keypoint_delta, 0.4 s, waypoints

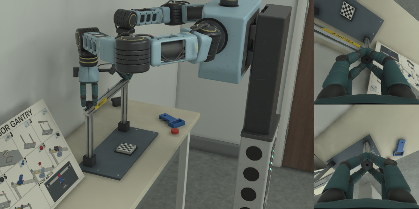R -96 677 1820, 0 100 0, 77 0 64, 0, tips 20 -1 129, 19 5 130, -19 8 131, -19 -4 131. L -197 674 1539, 1 100 0, 14 -1 -99, 0, tips 20 2 130, 19 -6 130, -19 -6 130, -19 6 130. Base. Camera 924, 2 40 92, 100 -4 0

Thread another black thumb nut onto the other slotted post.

R500499501498501504503501498t499505498i500490496m500487494r500513493 L499500500496500500505500500t499494497i500510495m500511495r500489495 B500500500
